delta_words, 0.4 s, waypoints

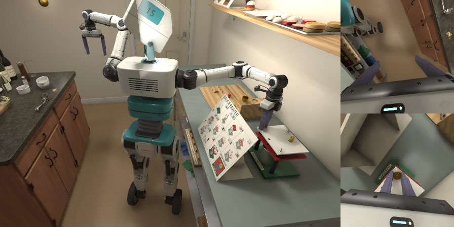R 493 649 828, 0 100 0, 79 0 61, 27. L -556 451 1474, 0 100 0, -98 0 21, 128. Base. Camera 835, 0 56 83, 100 1 0

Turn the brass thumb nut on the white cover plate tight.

R right 1 cw 5 close 27 L right 0 B500500500
